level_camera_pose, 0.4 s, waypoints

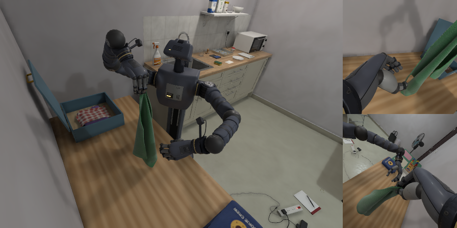R -95 368 617, 9 100 -4, 78 -9 -62, 0, tips 14 43 124, 22 52 126, 2 50 125, -13 47 121, -27 49 110. L 33 574 502, -42 61 67, 85 0 53, 37, tips 15 -21 125, 20 -73 126, 4 -73 125, -13 -73 121, -28 -75 109. Base. Camera 1690, 5 62 78, 100 -9 0
R476592404509600496578491438000t500500500i500500500m500500500r500500500l500500500 L508643375458561567585500553037t500500500i500500500m500500500r500500500l500500500 B500500500

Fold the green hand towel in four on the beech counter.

R478592406504600492586493449000t507542474i496473486m502489493r500501500l500501500 L508643376460561568586500551038i501500500m500499500
